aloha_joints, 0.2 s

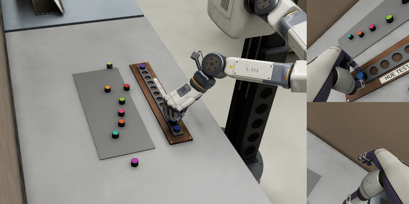R joints 99 26 -68 87 -116 97 -126, 626 -94 336, 0 0 -100, 100 0 0, 96, tips 15 -12 123, 21 106 124, 4 106 125, -13 107 122, -28 104 102. L joints 35 87 -57 136 36 -55 66, 423 322 37, 4 -1 -100, -100 0 -4, 8, tips 15 -30 124, 15 -61 126, 7 -45 63, -10 -43 56, -22 -42 51. Torso joints 689. Camera 842 1191 887, -29 -72 -63, -94 33 5
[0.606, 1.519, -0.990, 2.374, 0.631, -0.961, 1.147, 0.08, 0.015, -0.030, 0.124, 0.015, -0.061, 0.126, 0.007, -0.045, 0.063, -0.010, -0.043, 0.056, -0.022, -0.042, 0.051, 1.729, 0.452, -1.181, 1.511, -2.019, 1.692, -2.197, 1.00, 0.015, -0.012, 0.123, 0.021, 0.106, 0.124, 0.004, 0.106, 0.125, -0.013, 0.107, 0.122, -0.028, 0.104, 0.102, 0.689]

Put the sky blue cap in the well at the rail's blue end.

[0.597, 1.513, -0.997, 2.367, 0.614, -0.956, 1.155, 0.00, 0.016, -0.038, 0.122, 0.017, -0.052, 0.123, 0.006, -0.045, 0.063, -0.010, -0.042, 0.056, -0.021, -0.041, 0.052, 1.729, 0.452, -1.181, 1.511, -2.019, 1.692, -2.197, 1.00, 0.015, -0.012, 0.123, 0.021, 0.106, 0.124, 0.004, 0.106, 0.125, -0.013, 0.107, 0.122, -0.028, 0.104, 0.102, 0.689]
